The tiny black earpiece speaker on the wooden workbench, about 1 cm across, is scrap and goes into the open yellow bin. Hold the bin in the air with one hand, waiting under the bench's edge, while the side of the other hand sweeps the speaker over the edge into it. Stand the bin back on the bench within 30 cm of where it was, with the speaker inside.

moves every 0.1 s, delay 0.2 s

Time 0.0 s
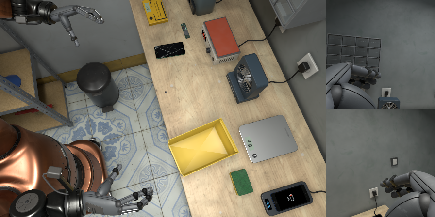C573 R484640253564544563577468444081t513490603i518589604m503590605r489590602e380601191 L446646356565539434425544451080t513510603i518411604m503411605r489410602e346605334

hold
R500503500 L500502500
R500510500e500509500 L500509500e500509500
R500517500e500518500 L500518500e500518500
R500521500e499522500 L500522499e500522500
R500518500e499521499 L500518500e499520499
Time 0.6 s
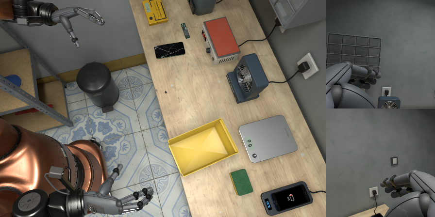C573 R484644253564544563577468444081t513490603i518589604m503590605r489590602e381603191 L446649356565539434425544451080t513510603i518411604m503411605r489410602e346606334

R500513499e499516499 L500512500e499515499
hold
hold
hold
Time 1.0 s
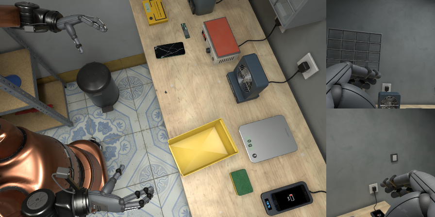C573 R484651253564544563577468444081t513490603i518589604m503590605r489590602e381611191 L446656356565539434424544451080t513510603i518411604m503411605r489410602e346615334

hold
hold
Lt502499500i500499499
Lt518492502i502490496m500494499r500498500
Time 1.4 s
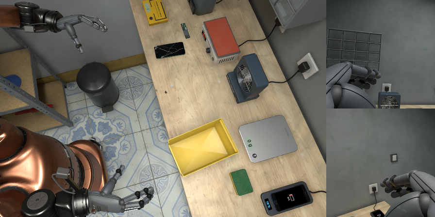C573 R484650253564544563577468444081t513490603i518589604m503590605r489590602e380611191 L446656356565539434425544451080t513510603i518411604m503411605r489410602e346615334

Lt540463497i506478487m500480495r498490496
Lt546436481i509472480m501469487r495480490
Lt529427469i509477480m501469482r493473482
Lt508446472m501476481r493478484
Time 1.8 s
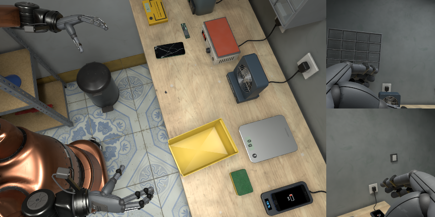C573 R484650253564544563577468444081t513490603i518589604m503590605r489590602e380611191 L446656356565539434425544451080t541493604i521397597m503398603r489404600e346615334

Li503493492r496486486
Lt494489494r498493492
Lt497496498
R500502501499499500500t500509501i500491501m500491500r500491500 Lt498498499i500503504m500505506r500505506
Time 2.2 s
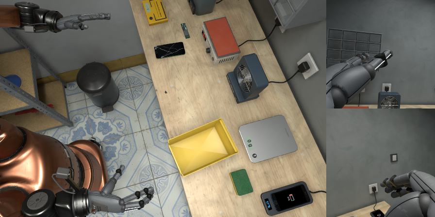C573 R484650253564544563577468444081t513490603i518589604m503590605r489590602e380611191 L446656356565539434425544451043t560429575i529378580m504369583r481378582e346615334

R502507502497498500500t500512501i500488501m500488500r500488500 Lm500505506r500504504
R506515504493497501500t500512501i500487501m500488500r500488500
R510523507489495501500t500512500i500489500m500488500r500489500 Lm500505505r501504504
R513530509486493501500t500512500i500489500m500488500r500488500 Li500501501m500505505r501506506
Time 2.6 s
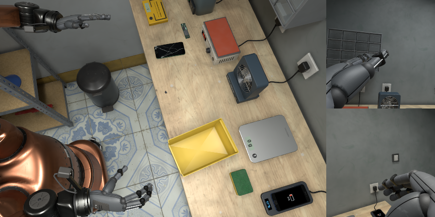C573 R484653254563546563578466447068t513499605i518579606m503580605r490580602e381611192 L446656356565539434425544451037t557426573i529380582m504372587r481381584e346615334

R513534510485491501500t500512500i500490500m500488500r500488500 Li500498497m500505505r501506506
R513535510485491501500t500503500i500497500m500495500r500494500 Li500497496m500505505r501505505
R514536510484491501500t501514498i500493499m500496499r500495500 Lm500505504r501505504
R514535511484492501500t500503500i500495500m500496500r500496500 Lm500504503r501505504
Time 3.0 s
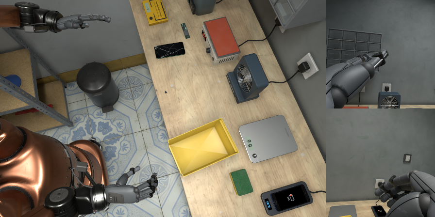C573 R489666257555560558583459464042t513512605i518566606m503567605r490567602e389612197 L446656356565539434425544451034t557426573i529380582m504378593r482386589e346615334

R514535511484492502500t500503500i500496500 Lm500504503r500505504
R514535511484491502500t500509498i500493499m500496499 Lm500507505r501508505
R514536510484491501500t499500500i500499500m500499500 Lm500508505r501508505
R513536511484492501500t500499500i500501500 Lm500508505r501508504
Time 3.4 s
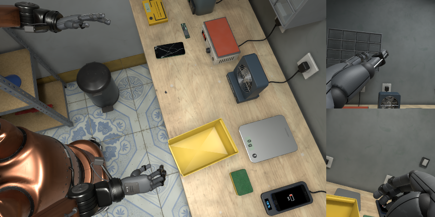C573 R495682262546574548588454485033t513517604i518562605m503563605r490563602e401614205 L446656356565539434425544451033t557426573i529378579m504383597r483392594e346615334

R514535511484492501500 Lm500509504r501509504
R514535512484491501500 Lm500510504r501509503
R514536511485491501500 Lm500510504r501509503
R513536510485492501500 Lm500511504r501510503
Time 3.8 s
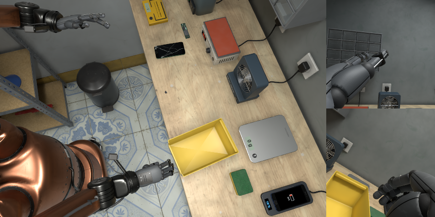C573 R501698266540585535589455508031t513518604i518561605m503562605r490562602e412619213 L446656356565539434425544451027t557426573i529378579m504394603r484403600e346615334

R512534510485492501500 Lm500511503r501511503
R511529510487493501500 Lm500511503r501510502
R508521507490495501500 Lm500511502r501510501
R505513505494497500500 Lm500511501r501510501
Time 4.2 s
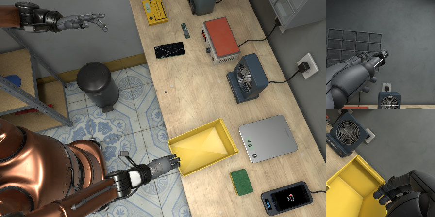C573 R507714270534592520587461529032t513518604i518562605m503562605r490562602e421627223 L446656356565539434425544451021t557426573i529378579m504408608r486415604e346615334

R502505502497498500500 Lm500510501r501510500
Lm500511500r501510500
Lm500511500r501510499
Lm500510499r501510499
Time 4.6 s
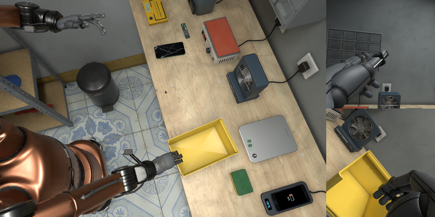C573 R509719272533593514586464536032t513518604i518562605m503562605r490562602e425631228 L446656356565539434425544451014t557426573i529378579m504420610r487427604e346615334

R500500500 Lm500510499r501510498
Lm500510498r501510498
R501503500 Lm500510498r501509497
R504510502 Lm500509497r501509497
